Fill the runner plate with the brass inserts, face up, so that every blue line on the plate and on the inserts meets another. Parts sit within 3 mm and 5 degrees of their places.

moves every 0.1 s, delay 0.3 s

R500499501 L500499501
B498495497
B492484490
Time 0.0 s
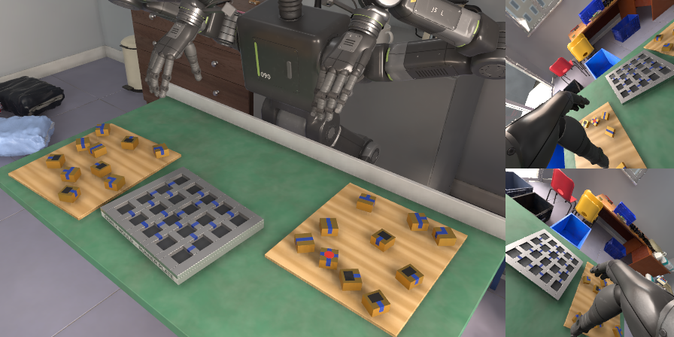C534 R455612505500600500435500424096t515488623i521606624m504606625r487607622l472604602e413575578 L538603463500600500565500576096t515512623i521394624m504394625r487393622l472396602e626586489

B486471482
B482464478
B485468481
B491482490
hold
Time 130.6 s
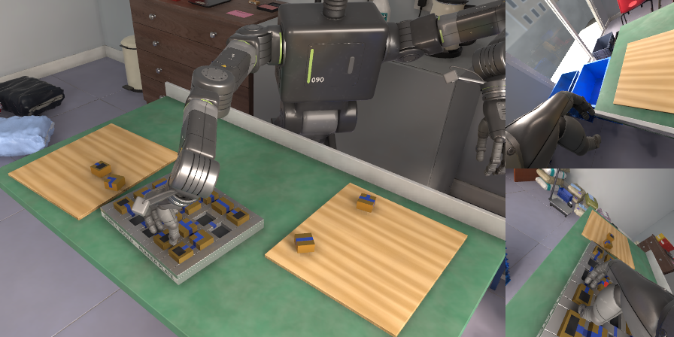C534 R452661431500600500430500571040t514519624i524574625m507574625r490543556l478542551e474611492 L626641464500600500493500600038t515480624i524427626m506427626r490460566l478461560e676579548

R547483515500479499500r500500507l501499506e492465510
R558489519501475500500t500501500e498469509
R561495520501473500500l501499504e504478504
R560498519500473499500l500500502e508480502
R557498518500473499500r500500501e514480502
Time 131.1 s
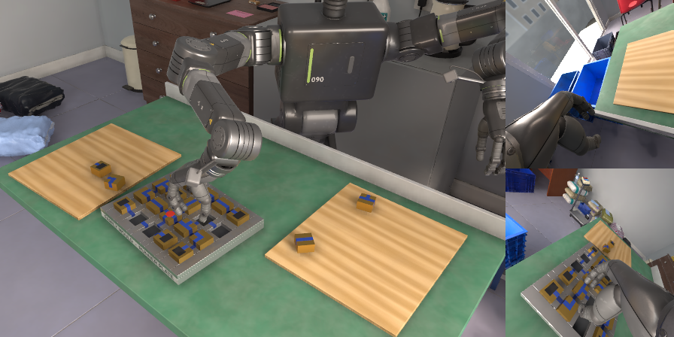C534 R469652437500600499412500548039t515520624i524574626m507573625r490540563l479540556e464596497 L626640464500600500493500600038t515480624i524427626m506427626r490460566l478461560e676578548

R556499518501472500500e517485498
R555498518501472500500e516491497
R555499518500473499500e517494496
R553499517500473499500e518494496
R554499517500473499500e523492496
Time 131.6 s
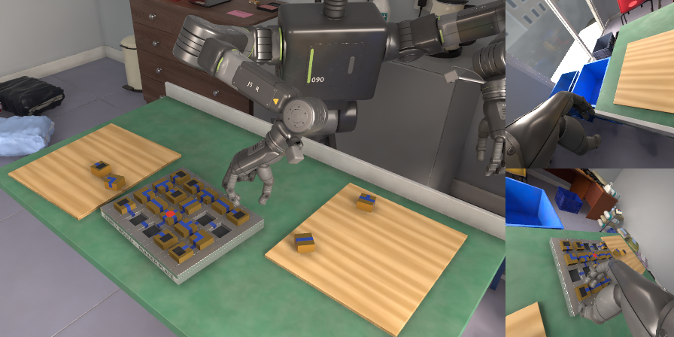C534 R499651446499600500400499502039t515520624i524573626m507573625r490540566l479539559e468585498 L626640464500600500493500600038t515480624i524427626m506427626r490460566l478461560e676578548

R555499518500472500500
R555499518500473500500
R557498518500473499500
R558500519500473499500e531497496
R559503519500473499500e534502495
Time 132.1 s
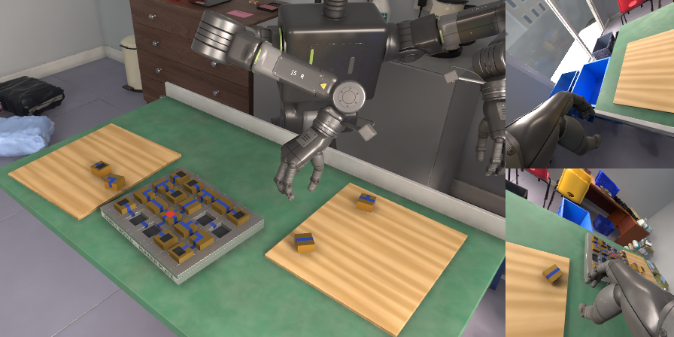C534 R523651454499600500408499460039t515520624i524573626m507573625r490540566l479539559e479581496 L626641464500600500493500600038t515480624i524427626m506427626r490460566l478461560e676579548

R558507519500474500500e533508494
R552515517500477500500e533512494
R541520513500481499500
R524521508500487499500
R509516504500493499500
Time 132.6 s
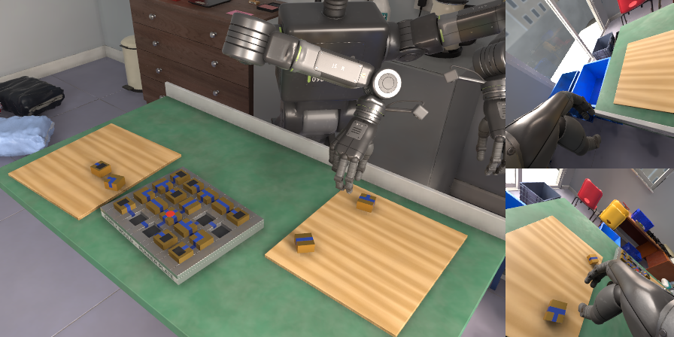C534 R556653464499600500440499420039t515520624i524573626m507573625r490540566l479539559e495582494 L626641464500600500493500600038t515480624i524427626m506427626r490460566l478461560e676578548

R501508502
hold
hold
R499499501500500500500
hold
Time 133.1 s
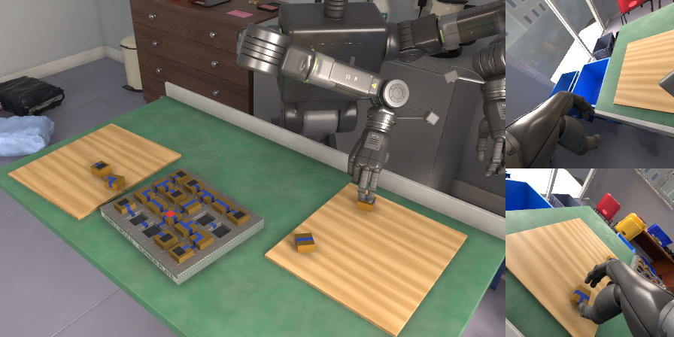C534 R565661467500600500454500411039t515520624i524573626m507573625r490540566l479539559e502587492 L626641464500600500493500600038t515480624i524427626m506427626r490460566l478461560e676578548

R498501500t500497500i500503500m500503500
R496505500
R495508500t500497500
R497510501
R499509501
R500508501500499500500
R499506501
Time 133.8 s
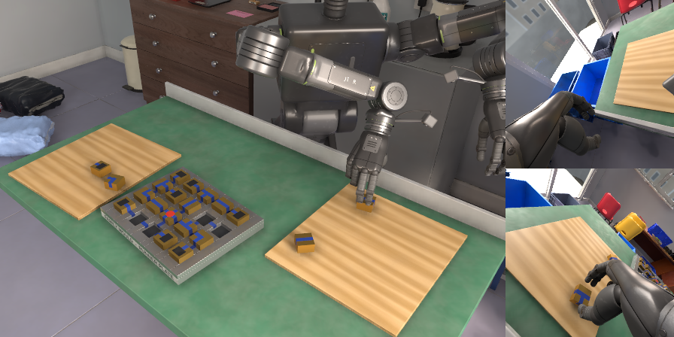C534 R564663467500600500454500411044t515518624i524576626m507576625r490540566l479539559e502588492 L626641464500600500493500600038t515480624i524427626m506427626r490460566l478461560e676578548

R499505501
R499503501
hold
hold
hold
